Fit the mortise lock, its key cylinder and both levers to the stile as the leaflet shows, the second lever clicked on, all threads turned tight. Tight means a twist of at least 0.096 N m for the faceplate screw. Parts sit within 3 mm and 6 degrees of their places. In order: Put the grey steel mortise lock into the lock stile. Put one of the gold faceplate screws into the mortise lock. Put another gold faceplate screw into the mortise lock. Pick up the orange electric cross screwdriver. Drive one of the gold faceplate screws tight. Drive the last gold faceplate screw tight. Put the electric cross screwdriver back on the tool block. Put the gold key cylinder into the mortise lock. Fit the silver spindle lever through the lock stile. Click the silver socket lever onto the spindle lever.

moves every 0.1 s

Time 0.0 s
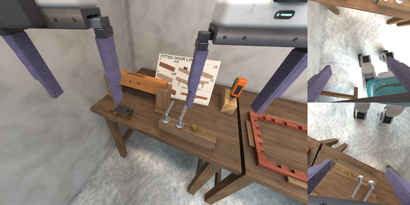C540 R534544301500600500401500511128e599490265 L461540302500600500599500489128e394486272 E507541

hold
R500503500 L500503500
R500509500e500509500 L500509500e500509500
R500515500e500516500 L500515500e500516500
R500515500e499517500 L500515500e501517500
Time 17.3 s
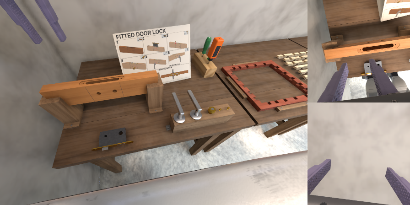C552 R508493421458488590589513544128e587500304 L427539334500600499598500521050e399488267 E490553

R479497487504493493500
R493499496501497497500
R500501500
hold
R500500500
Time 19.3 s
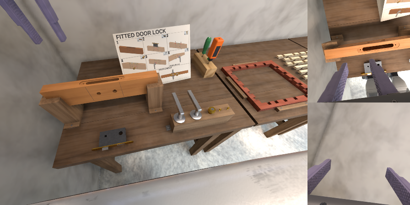C552 R485494399427496568566472569128e587494300 L427540334500600499598500522050e399489267 E490553

R486511472506488486500
R490512473507489486500
R495514475507490486500
R498516475507489485500
R501518476506489485500
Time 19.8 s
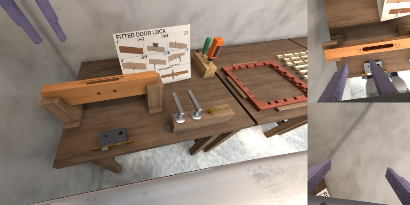C552 R481502384415512551537445575128e595510304 L427540334500600500598500521050e399489267 E490553

R503520477506490485500
R507521479506491485500
R510523480506491485500
R514525482506491484500
R517525484505492484500
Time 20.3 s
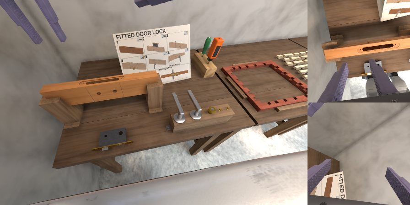C552 R487515373414532540507430571128e601515302 L427540334500600499598500522050e399489267 E490553

R520526485505492484500
R524527486505492483500
R527527487505492483500
R530527488505492483500e511498490
R531528489504493483500
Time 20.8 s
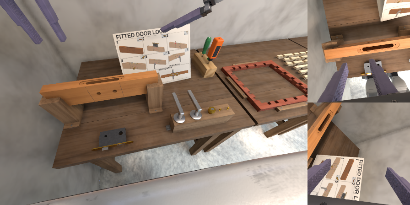C552 R502530366422554532474426562128e607516298 L427540334500600499598500522050e399489267 E490553

R532529489504493483500
R524530485503492483500
R510530479503490483500
R495530473503489484500
R484531469503488486500
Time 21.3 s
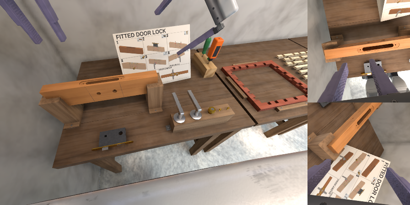C552 R508546355437574524442435549128e609516296 L427539334500600499598500522050e399489267 E490553

R480531467502487486500
R480531467502487486500e484491511
R480530467502487487500e482490511
R480530467502487487500
R480531467503487486500
